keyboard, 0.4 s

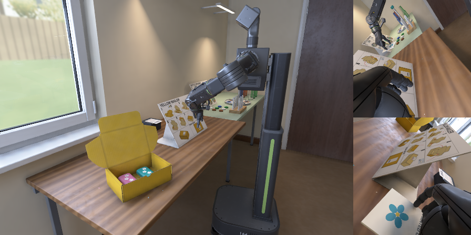R 241 409 1675, 0 100 0, -72 0 -69, 39, tips 14 7 100, 13 79 100, 6 38 53, -9 36 47, -19 35 43. L 129 381 1134, 3 99 10, -31 10 -95, 80, tips 12 7 104, 18 -85 105, 3 -86 105, -11 -86 102, -23 -82 89. Base. Camera 552, 0 29 96, 100 1 0

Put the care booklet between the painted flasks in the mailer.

R> r1 s1 x15 thumb 1 1 -1 index 0 -2 0 L> a1 s1 B -68 49 -8.6
